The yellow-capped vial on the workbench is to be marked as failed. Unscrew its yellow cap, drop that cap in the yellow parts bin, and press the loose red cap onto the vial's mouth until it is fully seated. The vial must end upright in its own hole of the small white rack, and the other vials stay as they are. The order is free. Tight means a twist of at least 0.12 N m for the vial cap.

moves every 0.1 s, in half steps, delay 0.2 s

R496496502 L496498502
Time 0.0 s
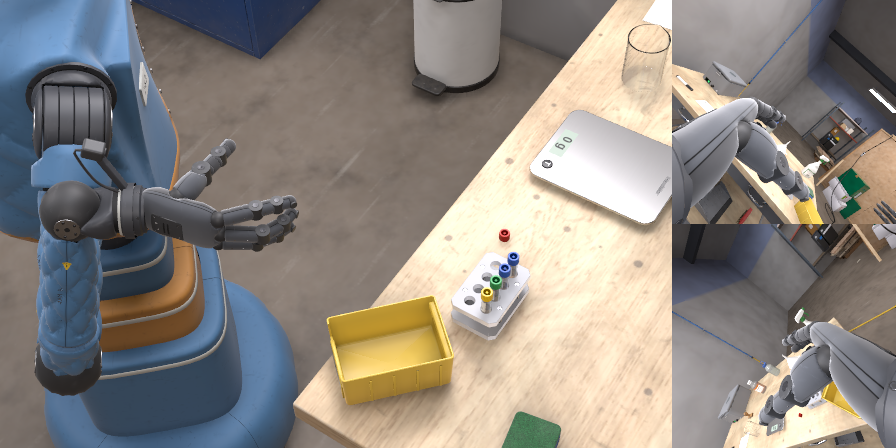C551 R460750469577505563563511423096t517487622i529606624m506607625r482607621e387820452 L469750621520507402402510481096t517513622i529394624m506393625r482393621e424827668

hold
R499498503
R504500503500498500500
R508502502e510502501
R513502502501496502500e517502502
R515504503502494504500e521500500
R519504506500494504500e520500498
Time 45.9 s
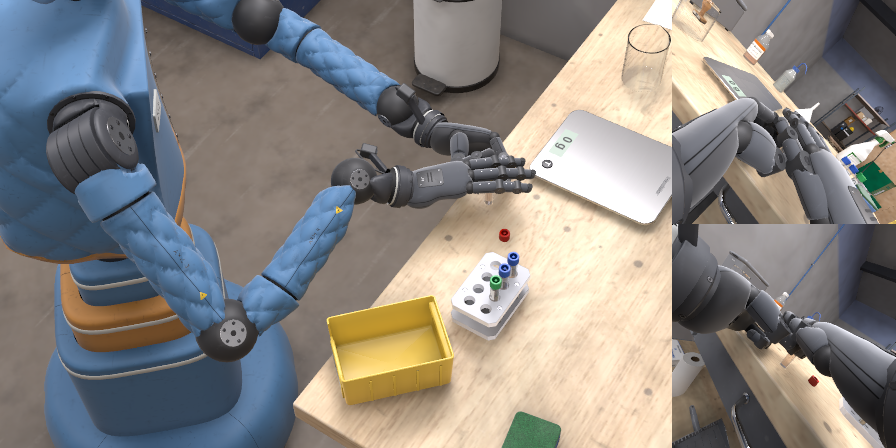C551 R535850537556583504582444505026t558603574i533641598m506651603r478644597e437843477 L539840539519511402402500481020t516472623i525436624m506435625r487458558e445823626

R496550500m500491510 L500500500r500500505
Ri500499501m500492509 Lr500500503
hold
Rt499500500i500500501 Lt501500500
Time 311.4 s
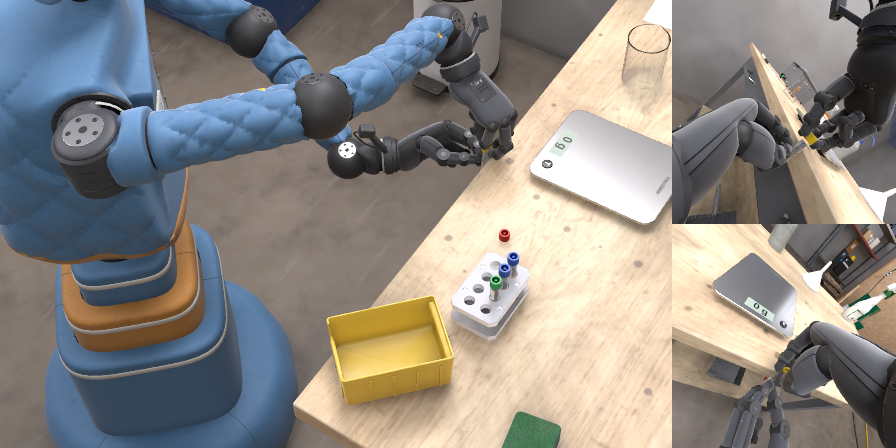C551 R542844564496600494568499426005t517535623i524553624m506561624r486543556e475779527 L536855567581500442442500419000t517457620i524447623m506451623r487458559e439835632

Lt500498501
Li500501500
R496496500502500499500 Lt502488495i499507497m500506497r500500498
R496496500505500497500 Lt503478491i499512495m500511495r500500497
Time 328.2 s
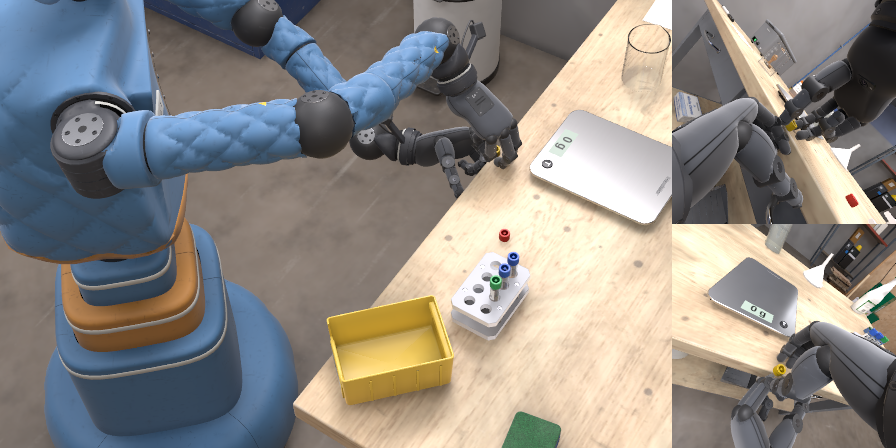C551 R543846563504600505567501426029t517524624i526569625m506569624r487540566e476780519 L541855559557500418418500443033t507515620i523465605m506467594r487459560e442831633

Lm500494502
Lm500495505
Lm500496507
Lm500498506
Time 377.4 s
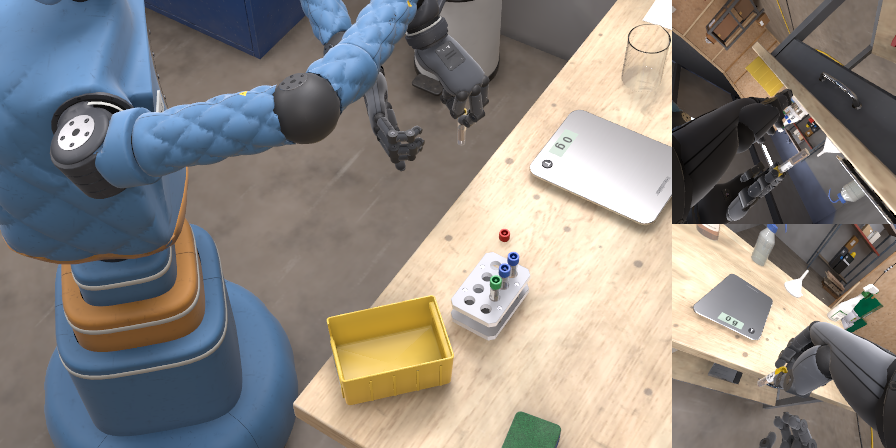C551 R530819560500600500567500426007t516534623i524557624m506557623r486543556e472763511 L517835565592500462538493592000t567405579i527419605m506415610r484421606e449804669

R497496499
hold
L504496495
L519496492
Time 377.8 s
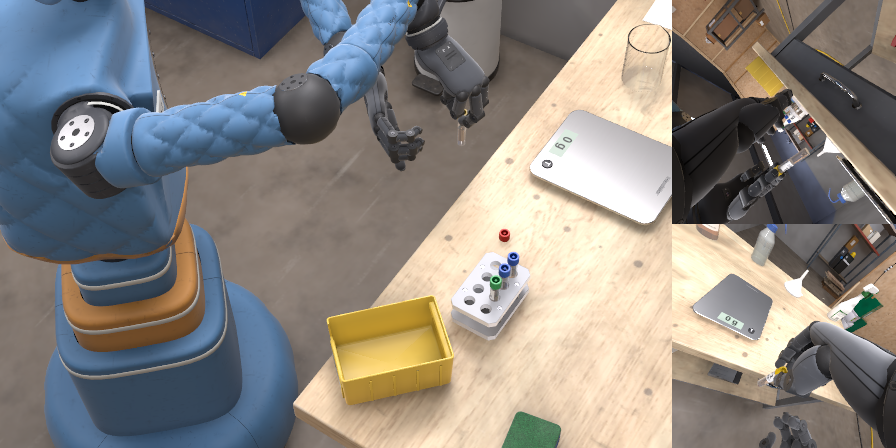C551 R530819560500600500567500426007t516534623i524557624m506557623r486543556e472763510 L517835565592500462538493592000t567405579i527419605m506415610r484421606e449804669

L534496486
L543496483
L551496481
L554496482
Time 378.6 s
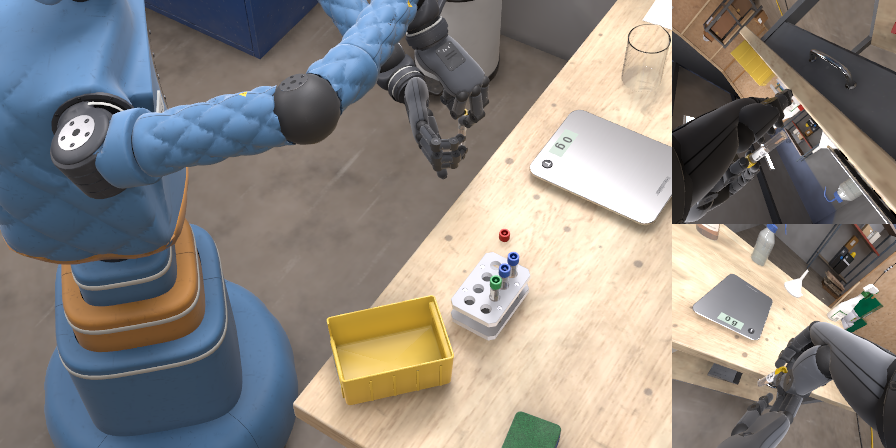C551 R530819560500600500567500426007t516534623i524557624m506557623r486543556e472763510 L535835559592500462538493592000t567405579i527419605m506415610r484421606e453802655

L514496501
L504494500
L500496500
L498498501
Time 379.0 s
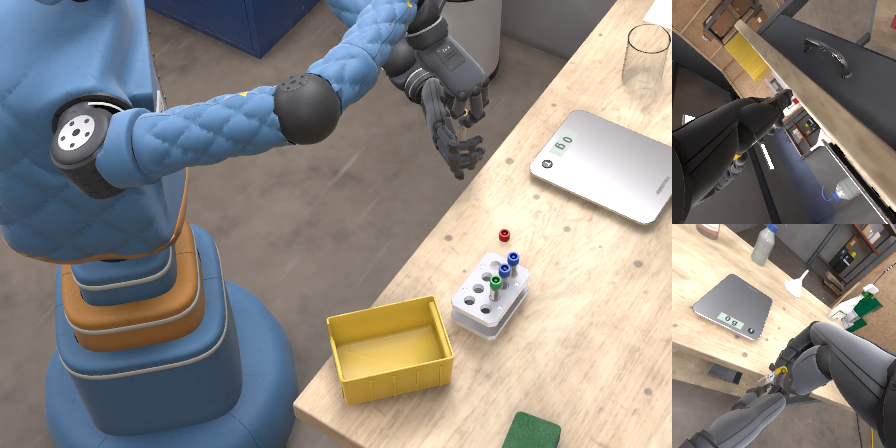C551 R530819560500600500567500426007t516534623i524557624m506557623r486543556e472763510 L541835558592500462538493592000t567405579i527419605m506415610r484421606e454799646

hold
hold
hold
hold
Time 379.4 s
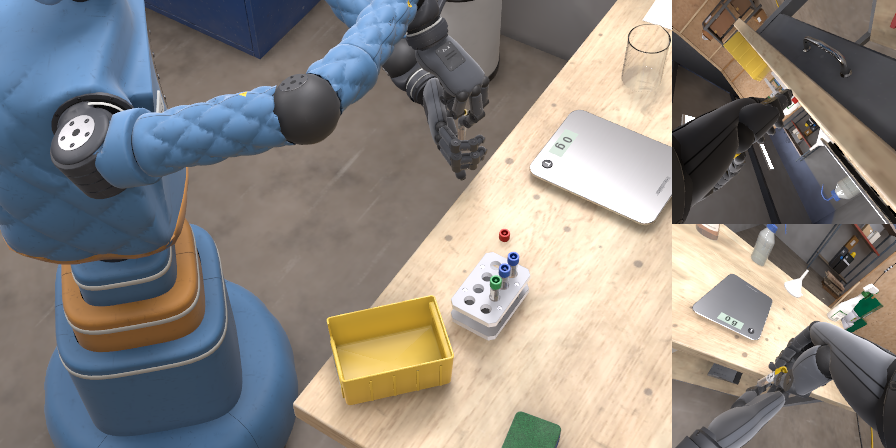C551 R530819560500600500567500426007t516534623i524557624m506557623r486543556e472763510 L542835558592500462538493592000t567405579i527419605m506415610r484421606e454799646

hold
L495496503
hold
hold
hold
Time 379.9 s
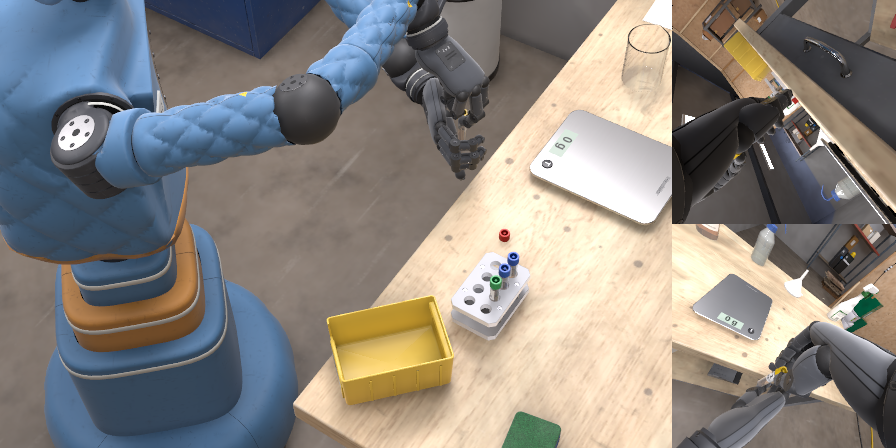C551 R530819559500600500567500426007t516534623i524557624m506557623r486543556e472763510 L541835558592500462538493592000t567405579i527419605m506415610r484421606e454799646

L497496506507500496500i499513493m500514493r501513492
L499496512513500495500
L499496510510500497500i499512492m500514492r501513492
L497494504504500498500i499507494m500509493r501508494
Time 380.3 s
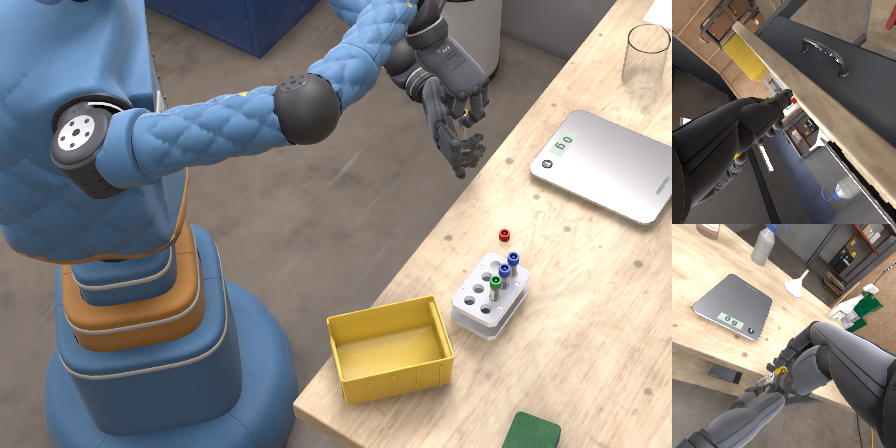C551 R530819559500600500567500426007t516534623i524557624m506557623r486543556e472763510 L542835559592500462538489592000t567405579i527427601m506424606r485429601e455798647

Rt504530487i499485493 Li500502498m500503498r500502498
Lt498499500i500502498m500503498r500502498
Lt496498500i500503498m500503497r500503498
Rt505527489i499487494m500487493 Lt494497499i500503497r500503497
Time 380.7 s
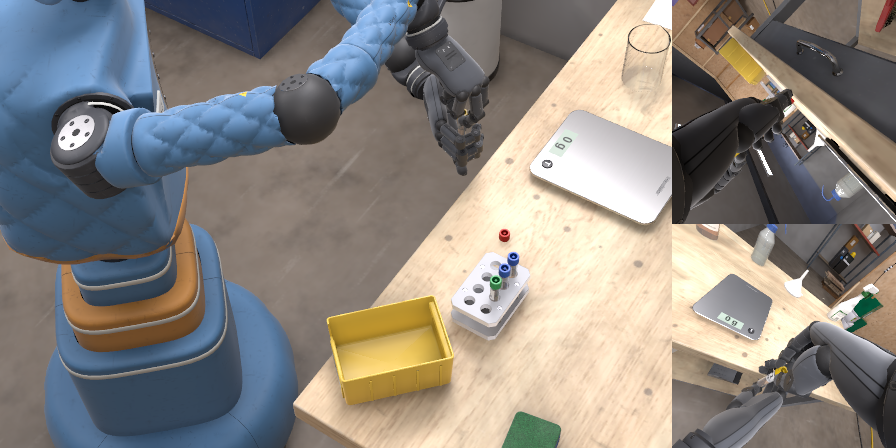C551 R530819560500600500567500426007t515534623i524557624m506557623r486543556e472763510 L542835559592500462538486591000t567405579i526435595m506434600r486438595e455797647

Rt504521493i499490496m500489495 Lt495497499i500503497m500503497r500503497
Lt495498499i500502498m500502498
Lt505503501i500504495m500504494r500504494
Lt506503501i500506490m500506489r500506489
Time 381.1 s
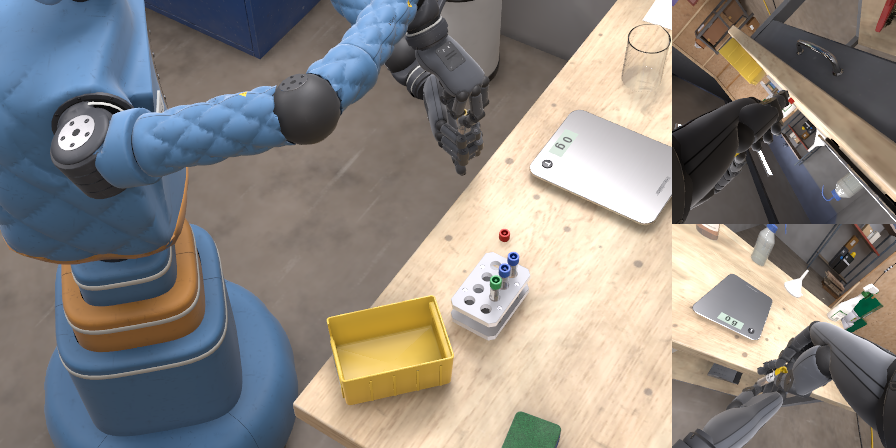C551 R530819560500600500567500426007t515534624i524557624m506557624r486543556e472763510 L542835559592500462538486591000t561402578i526439591m506438595r486442591e455797647

Li500506490m500506489r500506489
Li500506490m500507488r500506489
Li500506489m500507488r500503495
Li500505489m500506488r500498503
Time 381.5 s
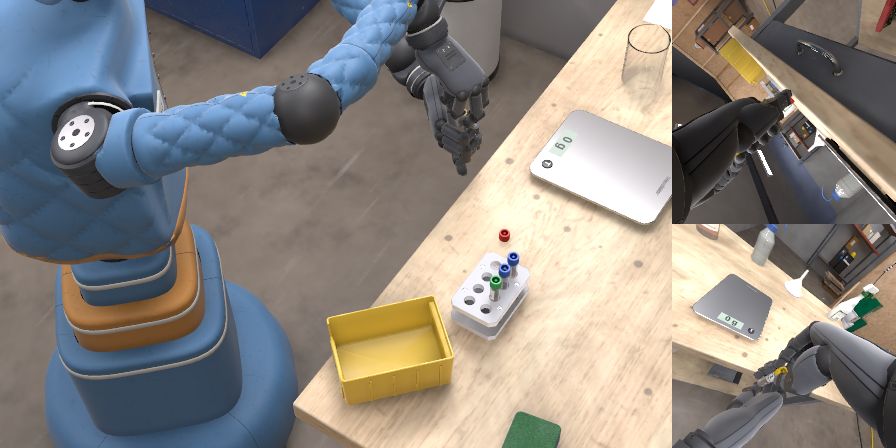C551 R530819560500600500567500426007t515533624i524557624m506557624r486543556e472763510 L542835559592500462538486591000t566405579i525446579m506446582r486449578e455797647

Li500499500m500499500r500500499
Lt498499500i500500499m500500499r500500499
Lt496498499m500500499
L494498501t496498499i500500498m500500498r500501498
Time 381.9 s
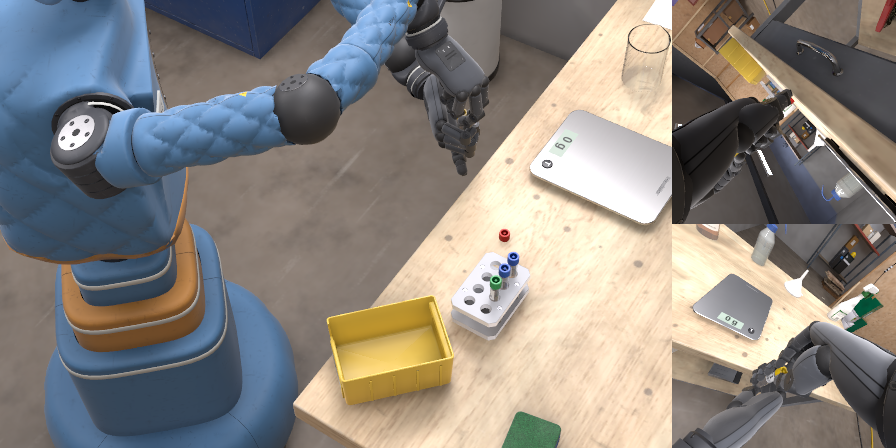C551 R530819560500600500567500426007t515534624i524557624m506557624r486543556e472763510 L542835559592500462538486591000t566405579i525449573m506450575r486450576e455797647

Lt496498499i500500498m500500498
Lt496498499m500500498r500501498
Lt496498499i500500497m500500497r500501497
Lm500500497
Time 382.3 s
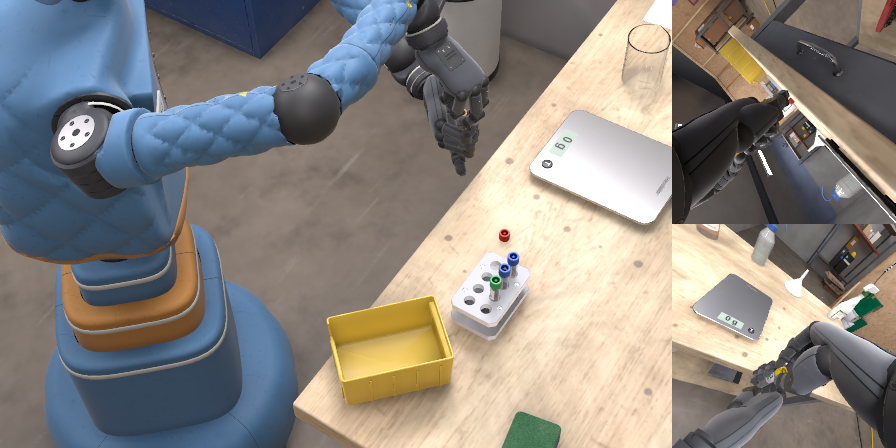C551 R529819560500600500567500426007t515533624i524557624m506557624r486543556e472763510 L542835559592500462538486591000t562402578i525450570m506451572r486451575e455797647

Rt505522492m500489494 Lt498499500i500500497m500500497r500501497
Rt506526489i499488495m500487492 Lt498500500m500500497
Rt506529488i499486495m500485492 Li500500497m500500497r500500497
Rt506530487i499485494m500485492 Lm500500497r500500497
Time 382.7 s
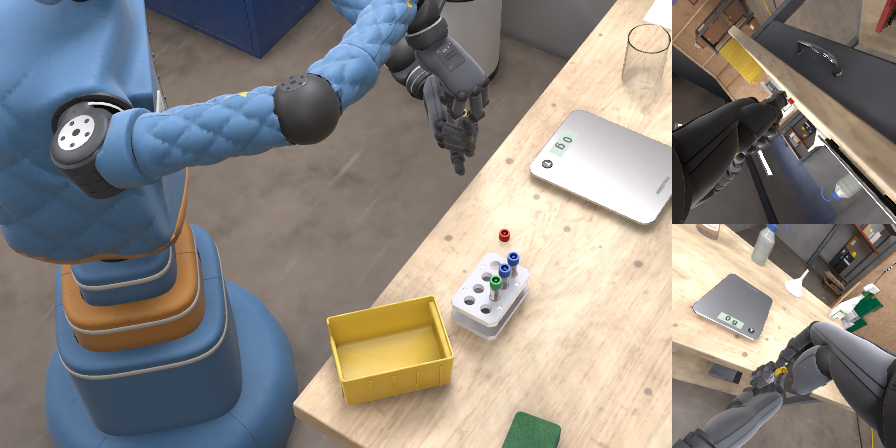C551 R529819560500600500567500426007t515534624i524557624m506557624r486543556e472763510 L542835559592500462538486591000t558401577i525450568m506451569r486452572e455797647

Lm500500497
Li500500497m500500497r500500497
Lm500500497
Lm500500497r500500498
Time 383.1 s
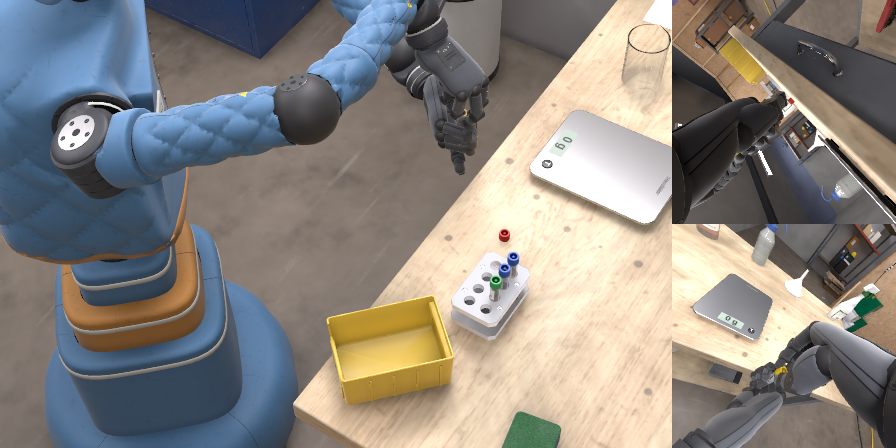C551 R529819560500600500568500426007t515534623i524557624m506557624r486543556e472763510 L542835559592500462538486591000t557401577i525451566m506452566r486453569e455797647

Li500500498r500500498
Li500500498m500499497r500500498
Li500500498r500500498
Li500500497m500499497r500500498
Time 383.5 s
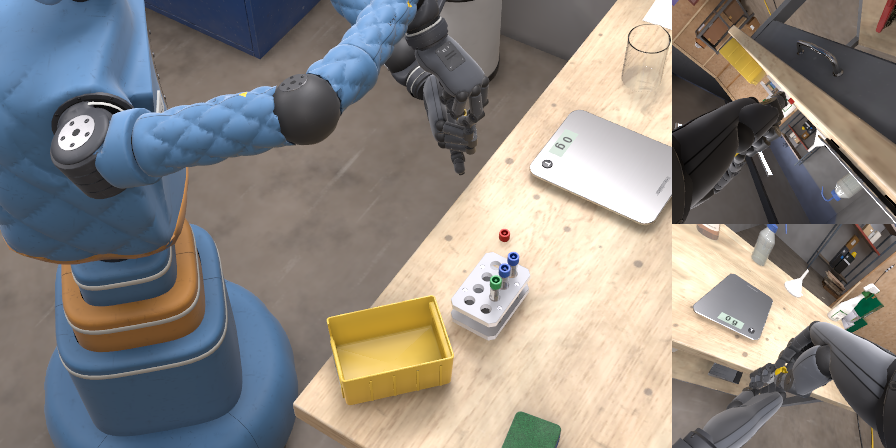C551 R529819560500600501568500426007t515534623i524557624m506558624r486543556e472763510 L542835559592500462538486591000t557401577i525452564m506452562r486453566e455797647

Lr500500498
Lm500499497r500500498
Li500499498m500499497r500500498
Li500499498r500500498
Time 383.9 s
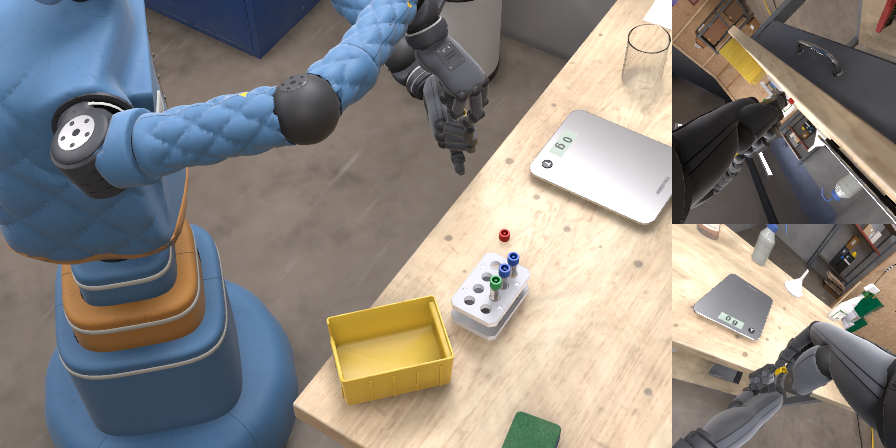C551 R529819560500600501568501426007t514534623i524556624m506558624r486543556e472763510 L542835559592500462538486591000t557401577i525453563m506453561r486454565e455797647

Lm500499498
Lt502501501i500499502m500499503r500499502
Lt506502501i500497510m500497513r500498507
Lt509504502i500493515m500493519r500497509
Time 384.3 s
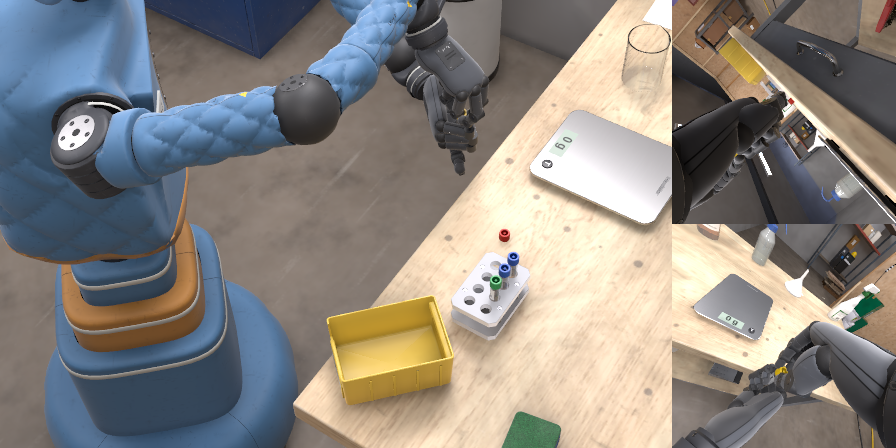C551 R529819560500600501568501426007t514534623i524556624m506558624r486543556e472763510 L542835559592500462538486591000t557401577i525454562m506453560r486454563e455797647

Rt507527489i499487494 Lt507503501i500494512m500494516r500497509
Rt506521493i499490496m500488494 Lt504502501i500495508m500495510r500498508
Rm500489494 Lt502501500i500496505m500496507r500497507
Rt503521492 Li500499502m500498502r500496506
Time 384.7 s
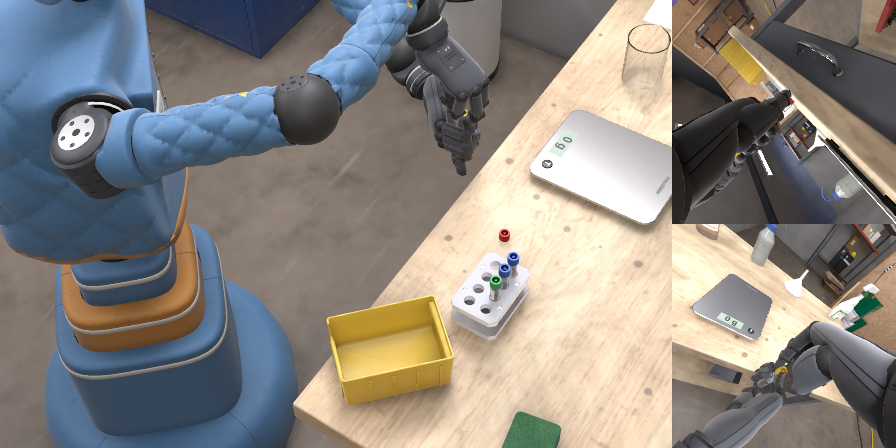C551 R530819559500600500567500426007t517534624i524557624m506557624r486543556e472763510 L542835559592500462538486591000t566405579i525447578m506447580r486452575e455797647

Li500501499
Lm500501499r500498501
Lm500501499r500499499
Rt501521492 Li500500499r500500498
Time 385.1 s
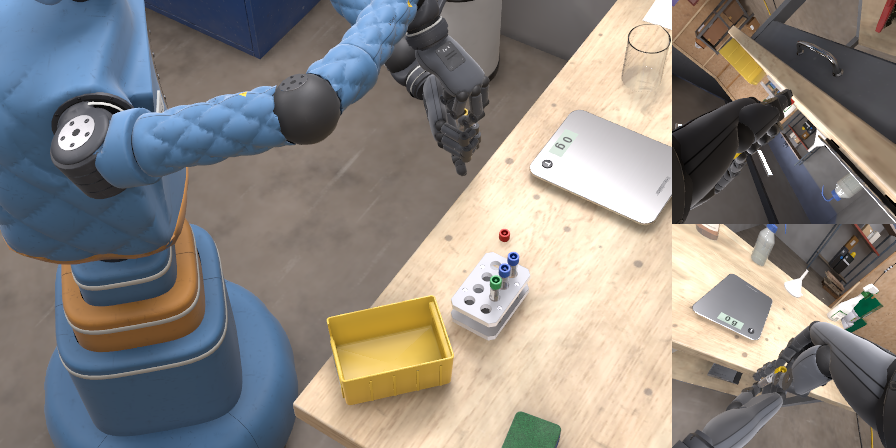C551 R530819559500600500567500426007t518534624i524558624m506556623r486543556e472763510 L542835559592500462538486591000t567405579i525446579m506445583r486448581e455797647

hold
L499496498r500501498e500510491
L505498497r500501498e499512485
L508502498r500501498e500510479
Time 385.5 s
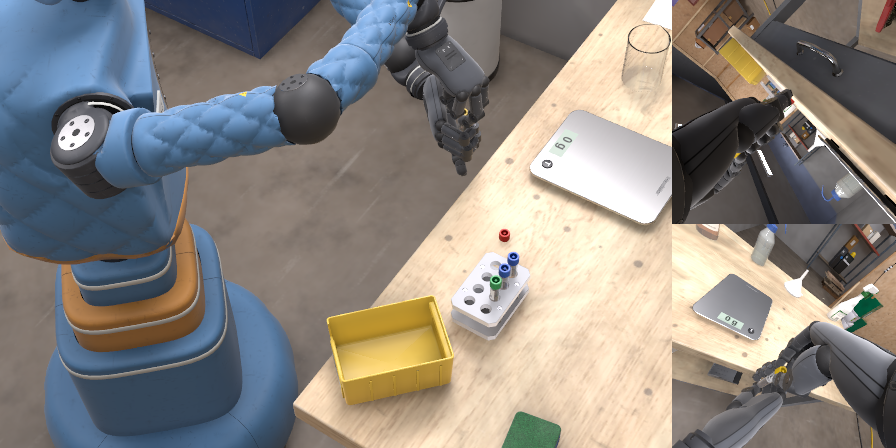C551 R530819560500600500567500426007t517534624i524558624m506557623r486543556e472763510 L542835559592500462538486591000t567405579i525446578m506446582r486448579e455797647

L508502498e501508477
L507500496e499508478
Rt501521492 L504498498
L502498499
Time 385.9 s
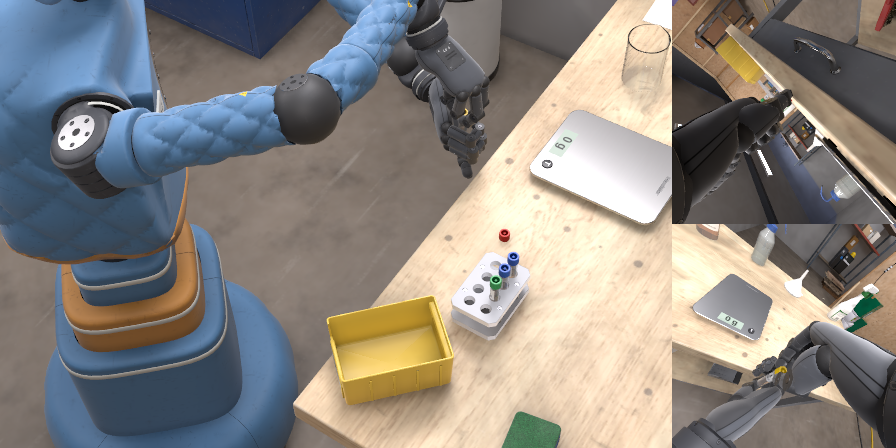C551 R530819560500600500567500426007t517534624i524558624m506557623r486543556e472763510 L544835558592500461538486591000t567405579i525446578m506446582r486449577e455799644

L503498501
hold
hold
hold
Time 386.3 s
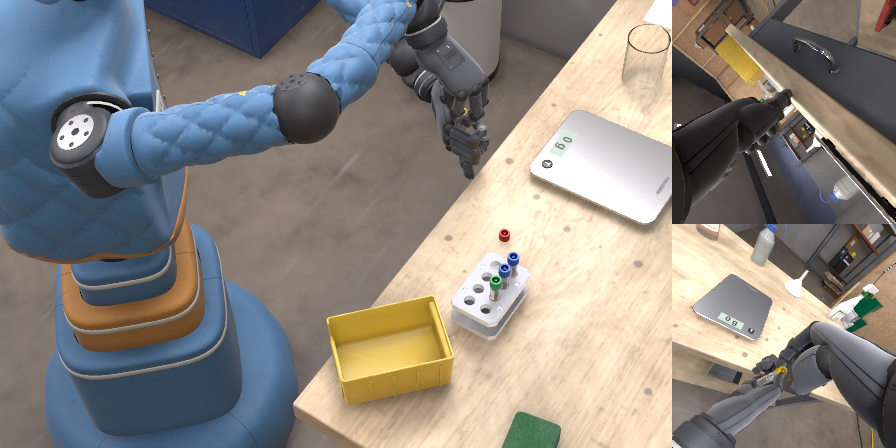C551 R529819560500600500567500426007t516534624i524558624m506557623r486543556e472763510 L545836558592501461539486591000t566405579i525446578m506446582r486449577e454799642

Lm500505490r500505490
Lm500500499r500500499
Li500500499m500500499r500500499
Li500501498m500500499r500500499
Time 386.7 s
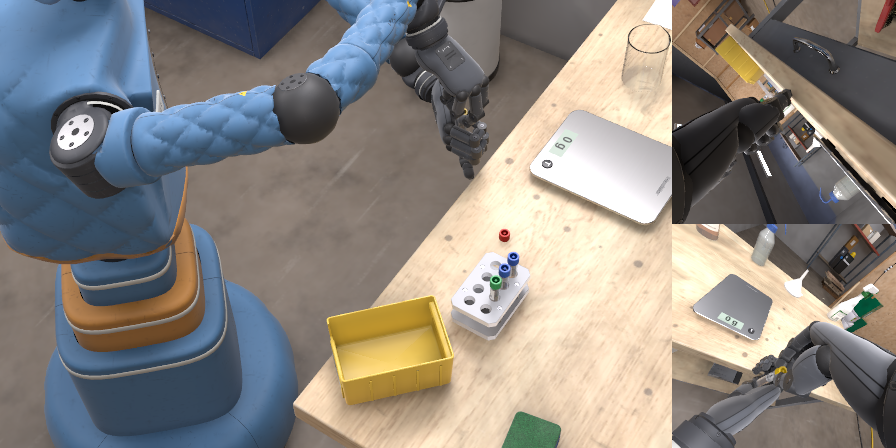C551 R530819560500600500567500426007t516534624i524558624m506557623r486543556e472763510 L545836558592501461539486591000t566405579i525446578m506449577r486452572e455799642

Li500501498m500501498r500500498
Li500501497m500501497r500500498
Lr500500498
Rt501521493m500490495 Li500501497m500501497r500500497
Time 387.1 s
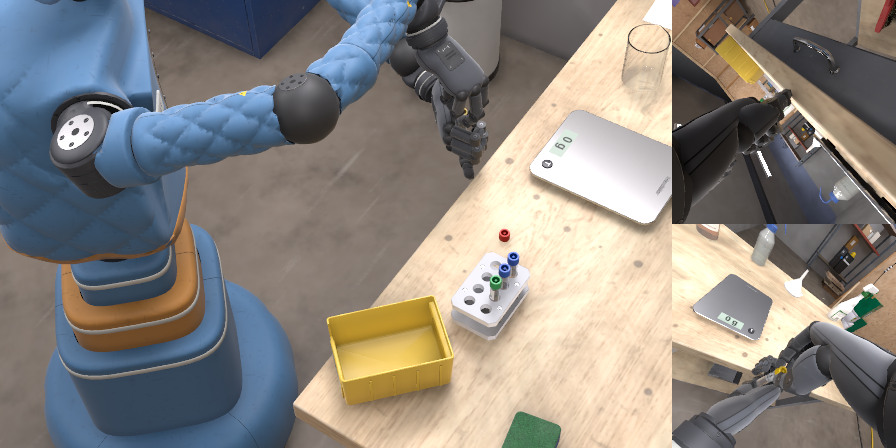C551 R530819560500600500567500426007t516534624i524558624m506557623r486543556e472763510 L545836558592501461539486591000t566405579i525447576m506449576r486451571e455799642

Li500501497m500501497
Lm500500497r500500498
Li500501497m500500497r500500498
Lm500500497r500500498
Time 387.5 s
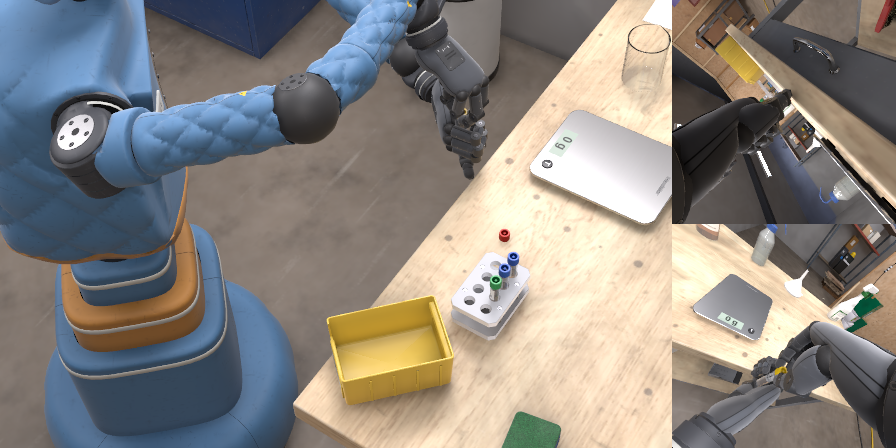C551 R530819560500600500567500426007t515533624i524557624m506557623r486543556e472763510 L545836558592501461539486591000t566405579i525448573m506450573r486451569e455799642

Li500500497m500500497r500500498
Li500500497m500500497r500500498
Lm500500497r500500498
Li500500497m500500497r500500498
